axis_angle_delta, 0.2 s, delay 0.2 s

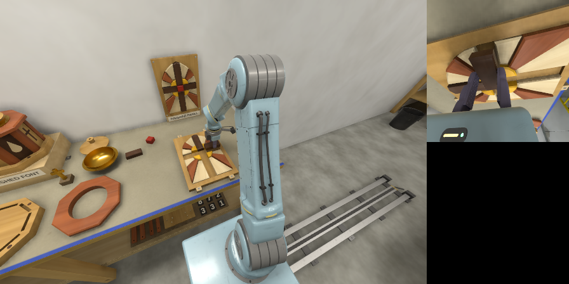R 503 -52 909, 0 0 -100, -100 1 0, 34. Base. Head -22 45. Camera 15 154 1456, 66 -27 -71, -38 -92 0

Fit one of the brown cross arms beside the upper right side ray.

position: 0.0 0.2 -0.6; rotation: 0.65 -0.27 0.71 0.7; gripper: 0.0
base: 0.0 0.0 0.0
